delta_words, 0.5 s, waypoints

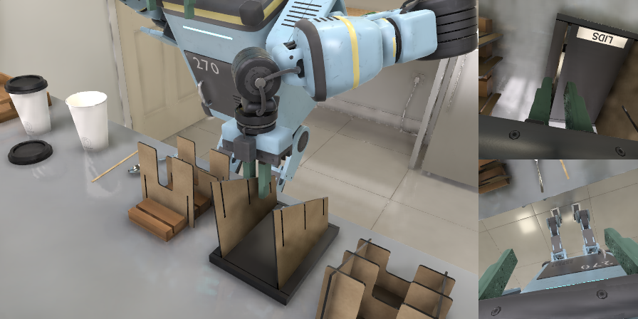R -146 166 877, 0 100 0, -77 0 64, 110. L 43 406 557, 6 100 -5, 81 -8 -58, 16. Base. Camera 497, 1 53 85, 100 -3 0

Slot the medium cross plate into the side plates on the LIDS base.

R right 0 L left 7 up 77 away 8 cw 5
